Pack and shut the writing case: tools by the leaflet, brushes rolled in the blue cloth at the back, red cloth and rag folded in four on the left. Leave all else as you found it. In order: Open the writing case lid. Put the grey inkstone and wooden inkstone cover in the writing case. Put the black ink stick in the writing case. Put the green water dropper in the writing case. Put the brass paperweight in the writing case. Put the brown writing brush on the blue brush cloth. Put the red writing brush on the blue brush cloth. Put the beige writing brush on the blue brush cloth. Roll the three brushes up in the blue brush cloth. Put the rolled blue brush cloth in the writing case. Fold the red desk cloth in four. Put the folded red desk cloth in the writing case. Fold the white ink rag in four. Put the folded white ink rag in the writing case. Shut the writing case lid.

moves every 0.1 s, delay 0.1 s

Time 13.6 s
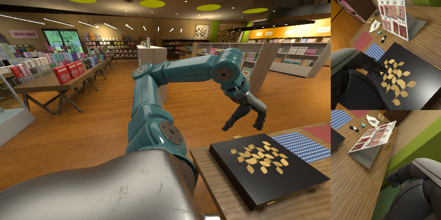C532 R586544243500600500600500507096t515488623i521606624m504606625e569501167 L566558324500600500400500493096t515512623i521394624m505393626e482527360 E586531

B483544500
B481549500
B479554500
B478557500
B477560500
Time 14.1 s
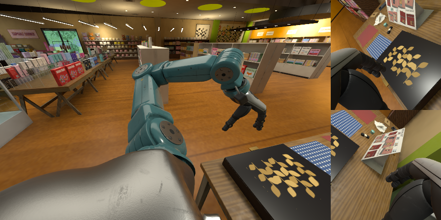C532 R586544243500600500600500507096t515488623i521606624m504606625e569501165 L566558324500600500400500493096t515512623i521394624m505393626e483527359 E586531

B476563500
B475565500
B474566500
B474566500
B474565500
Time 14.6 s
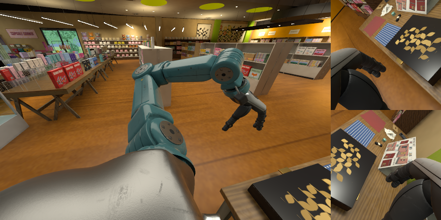C532 R586544243500600500600500507096t515488623i521606624m504606625e570501165 L566558324500600500400500493096t515512623i521394624m505393626e484527358 E586531

B475564500
B476563500
B477560500
B478557500
B480553499
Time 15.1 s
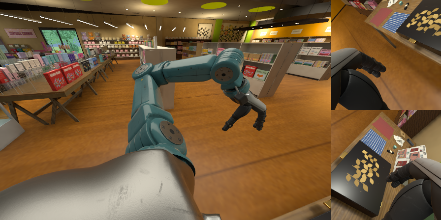C532 R586544243500600500600500507096t515488623i521606624m504606625e570501165 L566558324500600500400500493096t515512623i521394624m505393626e483527358 E586531

B481548499
B483543500
B485537500
B488531500
B491525500
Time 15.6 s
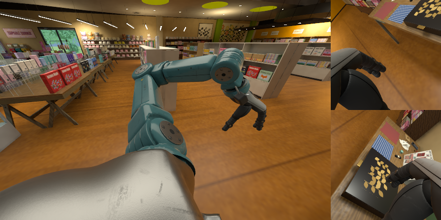C532 R586544243500600500600500507096t515488623i521606624m504606625e569501166 L566558324500600500400500493096t515512623i521394624m505393626e483527360 E586531

B493519500
B495512500
hold
B500503499
B501507496
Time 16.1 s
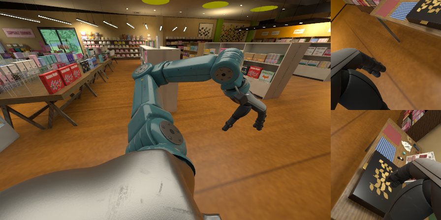C532 R586544243500600500600500507096t515488623i521606624m504606625e568501168 L566558324500600500400500493096t515512623i521394624m505393626e482527362 E586531

B502514492
B502521489
B502528486
B503533482
B504538479
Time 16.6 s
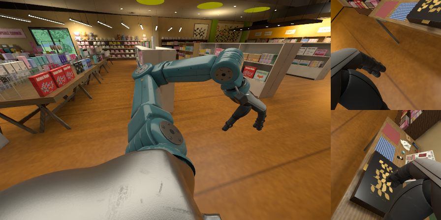C532 R586544243500600500600500507096t515488623i521606624m504606625e568501167 L566558324500600500400500493096t515512623i521394624m505393626e481527360 E586531

B504543477
B505548474
B506552471
B506556469
B506560468
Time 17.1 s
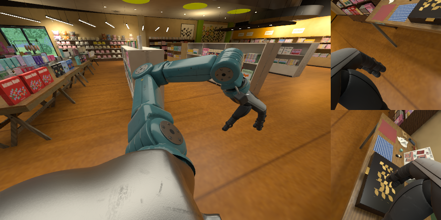C532 R586544243500600500600500507096t515488623i521606624m504606625e569501166 L566558324500600500400500493096t515512623i521394624m505393626e480527359 E586531

B507563466
B508566464
B508568462
B508570462
B509571461
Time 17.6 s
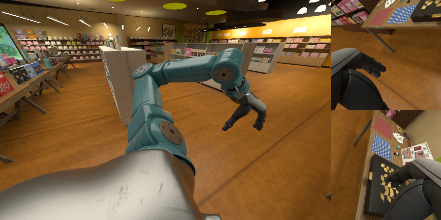C532 R586544243500600500600500507096t515488623i521606624m504606625e569501166 L566558324500600500400500493096t515512623i521394624m505393626e480527358 E586531

B509571461
B509572461
B508572461
B508570461
B508569462
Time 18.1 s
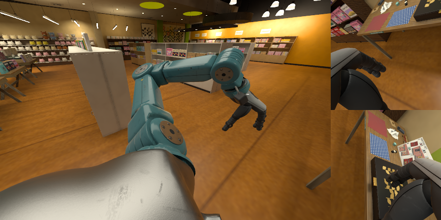C532 R586544243500600500600500507096t515488623i521606624m504606625e569501166 L566558324500600500400500493096t515512623i521394624m505393626e480527358 E586531

B508567464
B508564465
B507561466
B506558468
B506555470
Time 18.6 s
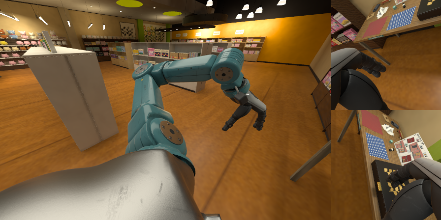C532 R586544243500600500600500507096t515488623i521606624m504606625e569501166 L566558324500600500400500493096t515512623i521394624m505393626e480527358 E586531

B505550473
B505545475
B504540478
B504535481
B503530484
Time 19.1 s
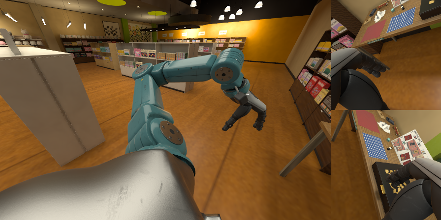C532 R586544243500600500600500507096t515488623i521606624m504606625e568501167 L566558324500600500400500493096t515512623i521394624m505393626e481527360 E586531

B502524487
B501518490
B501512494
B501506497
B501503498
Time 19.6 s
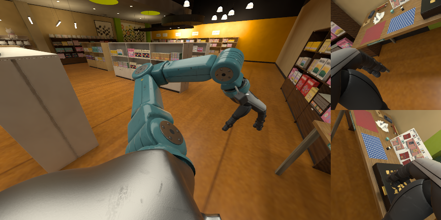C532 R586544243500600500600500507096t515488623i521606624m504606625e568501168 L566558324500600500400500493096t515512623i521394624m505393626e482527361 E586531

B503505496
B507511492
B511518488
B514524485
B517529482
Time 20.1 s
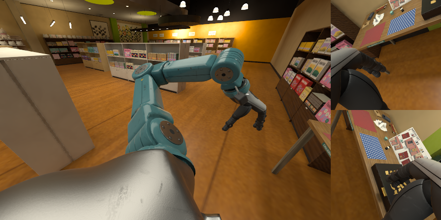C532 R586544243500600500600500507096t515488623i521606624m504606625e568501168 L566558324500600500400500493096t515512623i521394624m505393626e480527361 E586531

B520534478
B523539475
B525543472
B528546470
B530549468
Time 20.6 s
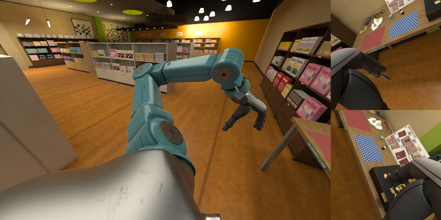C532 R586544243500600500600500507096t515488623i521606624m504606625e568501167 L566558324500600500400500493096t515512623i521394624m505393626e479527359 E586531

B532552465
B534555463
B536558462
B537560461
B537560460
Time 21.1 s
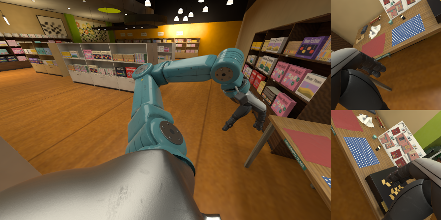C532 R586544243500600500600500507096t515488623i521606624m504606625e567501166 L566558324500600500400500493096t515512623i521394624m505393626e478527358 E586531

B537561460
B538561460
B538561460
B537560460
B536558461
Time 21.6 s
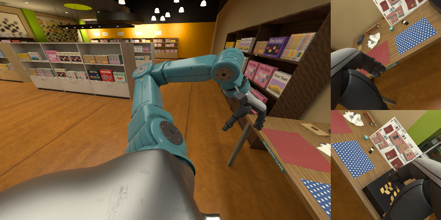C532 R586544243500600500600500507096t515488623i521606624m504606625e567501166 L566558324500600500400500493096t515512623i521394624m505393626e478527358 E586531

B535556463
B533554465
B531551466
B529548468
B527544471
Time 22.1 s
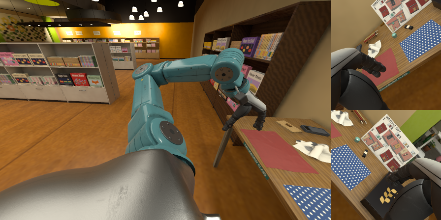C532 R586544243500600500600500507096t515488623i521606624m504606625e567501166 L566558324500600500400500493096t515512623i521394624m505393626e479527359 E586531

B525540474
B522536476
B518531479
B515526483
B512521487
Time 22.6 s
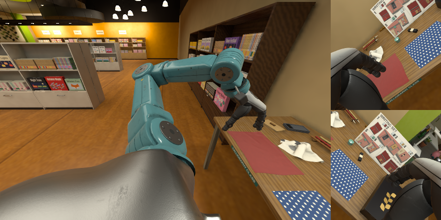C532 R586544243500600500600500507096t515488623i521606624m504606625e567501167 L566558324500600500400500493096t515512623i521394624m505393626e480527360 E586531

B509516490
B505510494
hold
hold
hold
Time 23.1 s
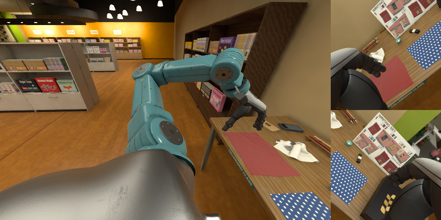C532 R586544243500600500600500507096t515488623i521606624m504606625e568501168 L566558324500600500400500493096t515512623i521394624m505393626e482527362 E586531

hold
hold
hold
hold
hold
E488502
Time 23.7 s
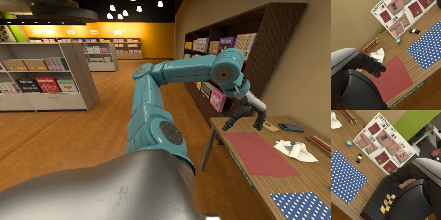C532 R586544243500600500600500507096t515488623i521606624m504606625e568501168 L566558324500600500400500493096t515512623i521394624m505393626e482527362 E586531

E465505
E435509
E404513
E377517
E357519
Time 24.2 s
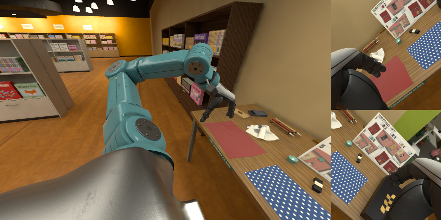C533 R581543263500600500595500530096t515488623i521606624m504606625e580500186 L542557337500600500404500470096t515512623i521394624m505393626e452526355 E573533

E345521
E342521
E349520
E364518
E387515
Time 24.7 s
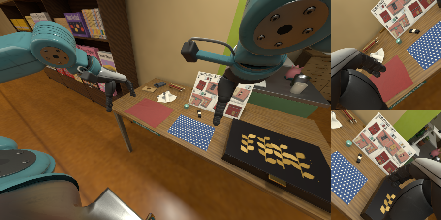C540 R530541313500600500544500590096t515488623i521606624m504606625e586498259 L450555335500600500456500410096t515512623i521394624m505393626e375524282 E526540

E416511
E449507
hold
hold
hold
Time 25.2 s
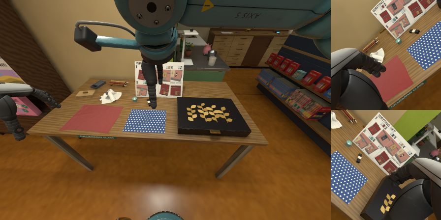C543 R492540319500600500501500600096t515488623i521606624m504606625e565497294 L410554305500600500499500400096t515512623i521394624m505393626e365523225 E501543

hold
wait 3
R500501500
R499502498498500501500
R497505496496500502500
R495507494494500504500
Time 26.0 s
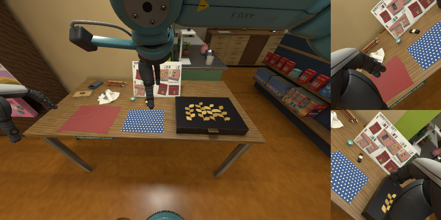C543 R491540318499600498500502600096t515488623i521606624m504606625e565497295 L409554304500600500500500400096t515512623i521394624m505393626e365523223 E500543

R494510492492500505500
R493512489490500506500
R492514486488500507500e502520510
R491514484486500509500
R490515482483500510500
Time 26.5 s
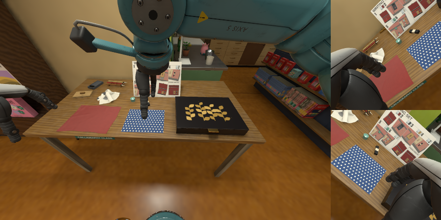C543 R487546312488597481499519598096t515488623i521606624m504606625e565503299 L409554304500600500500500400096t515512623i521394624m505393626e365522223 E500543

R489514480481501511500e503526510
R488513477479501511500e504532511
R488510475477502512500e502535510
R489508474475503512500e504535508
R490505474472503513500e506538506
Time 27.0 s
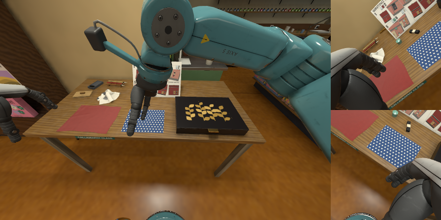C543 R480552299469579448494553584096t515488623i521606624m504606625e567519304 L409554304500600500500500400096t515512623i521394624m505393626e365523223 E500543

R490501474470504514500e506543505
R492497475469505514500e506546502
R495493478467506513500e506547499
R497488481466506513500e506548496
R500486485464506512500e506551492
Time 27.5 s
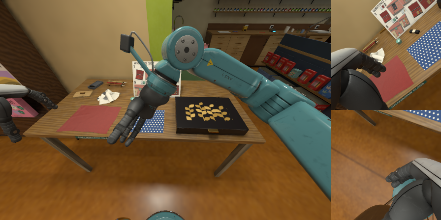C543 R475549285448530420482588544096t515488623i521606624m504606625e570541306 L409554304500600500500500400096t515512623i521394624m505393626e365523223 E500543

R503483491462506512500e506551488
R507482497460507512500e507552483
R511482503459507511500e507552479
R515483510459506511500e507551475
R519486517458506510500e507549470
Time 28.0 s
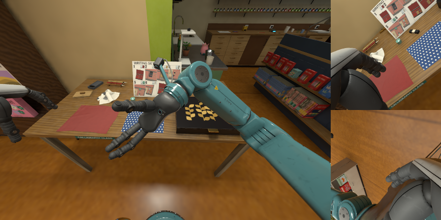C543 R478537283439461431463591481096t515488623i521606624m504606625e574568298 L409554304500600500500500400096t515512623i521394624m505393626e365523223 E500543

R524490523457506510500e508548465
R528495527457505510500e508545460
R532502531457505510500e508542456
R536509533457505510500e508538452
R540517534457504511500e508534449
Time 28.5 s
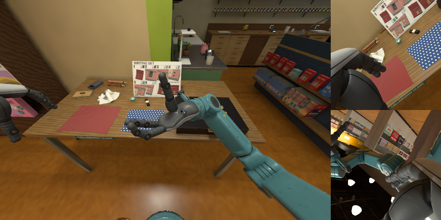C543 R493532299446416489445544429096t515488623i521606624m504606625e578592279 L409554304500600500500500400096t515512623i521394624m505393626e365523223 E500543

R543523533458503511500e507529447
R546531531459503511500e507523445
R548537528460503512500e508518443
R550543523461504512500e507513442
R551548518462504512500e507509442
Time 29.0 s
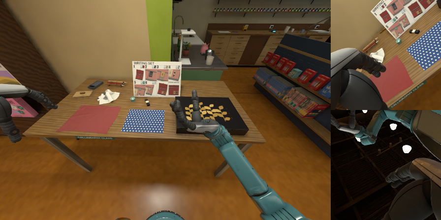C543 R518548318465425556439474426096t515488623i521606624m504606625e583606251 L409554304500600500500500400096t515512623i521394624m505393626e365523223 E500543

R551551512463503513500
R551552506465504514500
R551552499467504513500
R550552493469505513500
R548550488470505513500
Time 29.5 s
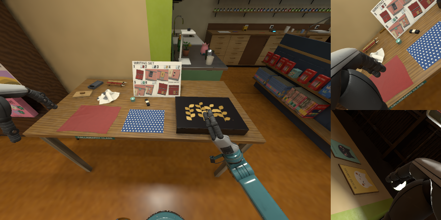C543 R546577323482469593448423464096t515488623i521606624m504606625e588607222 L409554304500600500500500400096t515512623i521394624m505393626e365523223 E500543

R546548483472506513500
R544545479474506512500
R543541476476506512500
R540536474478506511500
R537533473480506510500
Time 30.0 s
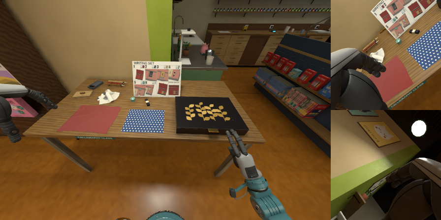C543 R570602313493515599467406512096t515488623i521606624m504606625e592597198 L409554304500600500500500400096t515512623i521394624m505393626e365523223 E500543

R534529473482506509500
R532525473483506509500
R529521473485506508500
R526518475487506507500
R523515477488505507500
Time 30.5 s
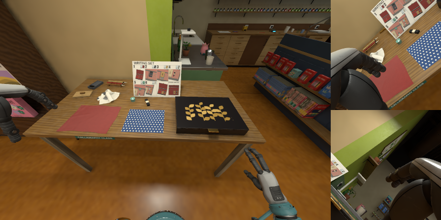C543 R588617298498544590485411543096t515488623i521606624m504606625e594585183 L409554304500600500500500400096t515512623i521394624m505393626e365523223 E500543

R520512479489505506500
R517510481491505505500
R514508484493504504500
R511506487494503503500
R509504490495502502500
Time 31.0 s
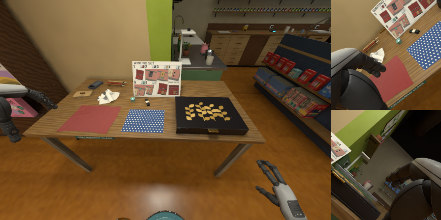C543 R597624287500558581497419558096t515488623i521606624m504606625e595576176 L409554304500600500500500400096t515512623i521394624m505393626e365523223 E500543

R506502493497502502500
R503502496
hold
hold
hold
B503501500
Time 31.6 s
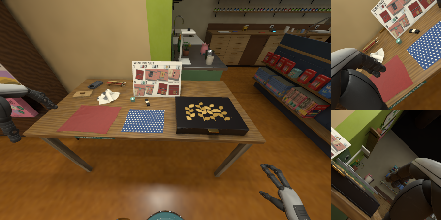C543 R600625285500561579501421561096t515488623i521606624m504606625e595573175 L409554304500600500500500400096t515512623i521394624m505393626e365523223 E500543

B511506500
R500500501 B522514501
B533521501
B542526501
B548530501
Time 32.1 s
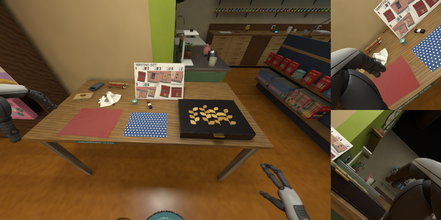C543 R600625285500561579501421561096t515488623i521606624m504606625e596574173 L409554304500600500500500400096t515512623i521394624m505393626e367523221 E500543

B551532501
B552532501
B550530501
B544527501
B536523501
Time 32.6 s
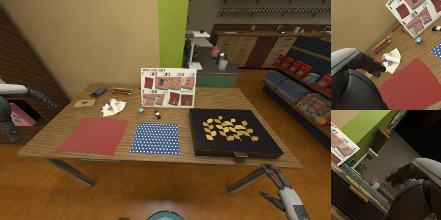C543 R600625284500561579500421561096t515488623i521606624m504606625e597573172 L409554304500600500500500400096t515512623i521394624m505393626e367523220 E500543

B527517501
B516510501
hold
hold
hold
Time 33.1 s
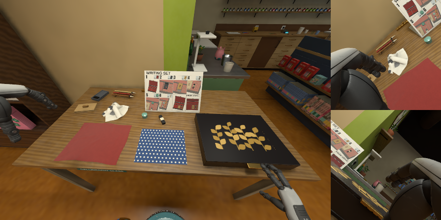C543 R600625284500561579501421561096t515488623i521606624m504606625e595573174 L409554304500600500500500400096t515512623i521394624m505393626e365523223 E500543

hold
hold
hold
hold
E496501
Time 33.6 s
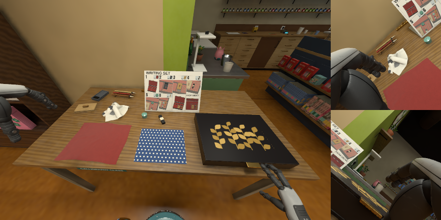C543 R600625285500561579501421561096t515488623i521606624m504606625e595574175 L409554304500600500500500400096t515512623i521394624m505393626e365523223 E500543

E477504
E446510
E416515
E400518
E404517
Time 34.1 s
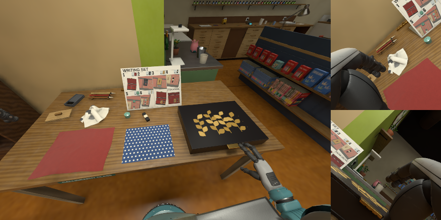C546 R584624308481561577486421560096t515488623i521606624m504606625e606573200 L395553281500600500524500403096t515512623i521394624m505393626e371522192 E486546

E428513
hold
hold
hold
hold
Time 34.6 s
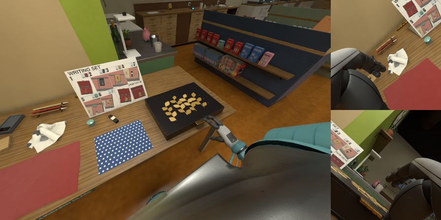C549 R557623330459561568469421553096t515488623i521606624m504606625e610572234 L385552248500600500552500414096t515512623i521394624m505393626e389521156 E469549

hold
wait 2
R499501502t500505501i500495501m500494500
R498503505t500511501i500489501m500489500
R497504507t500511501i500488501m500488500
R497505508t500512500i500488500m500488500
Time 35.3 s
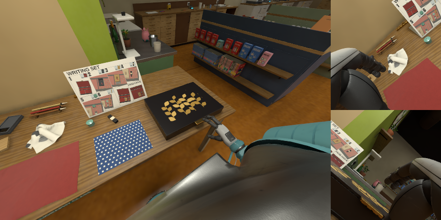C549 R556624332459561568468421552087t515496624i521597626m504598625e610573235 L385552248500600500552500415096t515512623i521394624m505393626e389521156 E468549

R497505509t500512500i500489500m500488500
R496504510500501500500t500512500i500489500m500488500
R495504510t500504500i500499500m500499500
R494504510t501516499i500491499m500496499
R494503511t500503500i500496500m500496500
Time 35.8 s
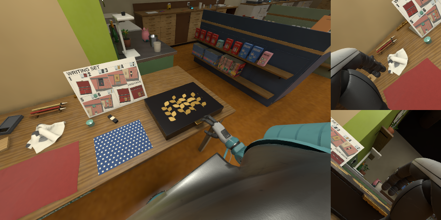C549 R554626337460561568469421553060t515510624i521584626m504585625e609577238 L385552248500600500552500415096t515512623i521394624m505393626e389521156 E468549

R494503510t500502500
R494503510t500504500i500496500m500498500
R494502510t500499500i500500499m500499500
R494501510i500501500m500499500
R494502510
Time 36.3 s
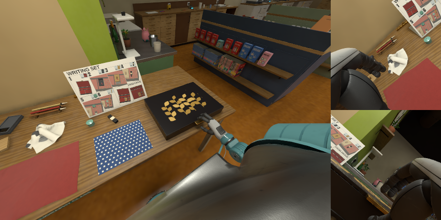C549 R551627342460561568469421553047t516517624i521578625m504580625e607582243 L385552248500600500552500415096t515512623i521394624m505393626e389521156 E468549

R494502510
R495501509
R496501507
R497500505
hold
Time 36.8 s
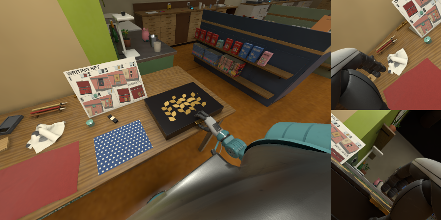C549 R548628347460561568469421553050t515515624i521580625m504579625e605585246 L385552248500600500552500415096t515512623i521394624m505393626e389521156 E468549

hold
hold
R499497500
R499493500
R500490501
R500488501
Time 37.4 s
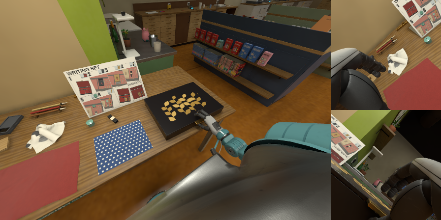C549 R548626347460561568469421553050t515515624i521580625m504579625e605585246 L385552248500600500552500415096t515512623i521394624m505393626e389521156 E468549

R500486501499500499500
R499484500
R499484500
R500484501499500500500t499503500
R499484502499500499500
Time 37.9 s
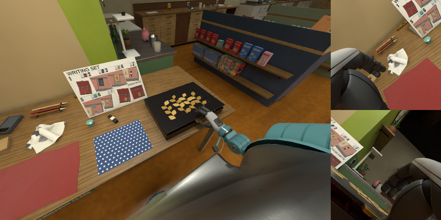C549 R548619348460563567468422554052t515512624i521580625m504579625e606583244 L385552248500600500552500415096t515512623i521394624m505393626e389521156 E468549

R498484502t499504500
R498485503499500499500
R498485504t500505500
R498485504
R497485505499500500500t500505500
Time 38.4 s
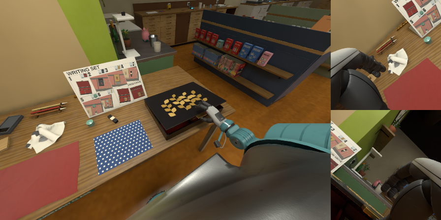C549 R547611349461564566467423555052t515513625i521580625m504579625e607581244 L385552248500600500552500415096t515512623i521394624m505393626e389521156 E468549

R497485505t500505500
R496485505499500499500
R496486506t500505499
R496486507
R496487507499500500500
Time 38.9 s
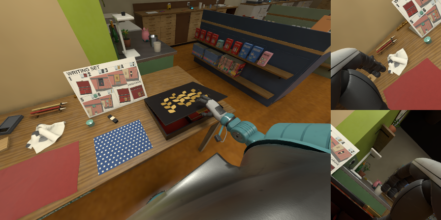C549 R545603352462566565466425556049t515515624i521580625m504579625e608582245 L385552248500600500552500415096t515512623i521394624m505393626e389521156 E468549

R496487507
R496488507499500499500t500502500
R496489507
R496491506
R497494504t500502500
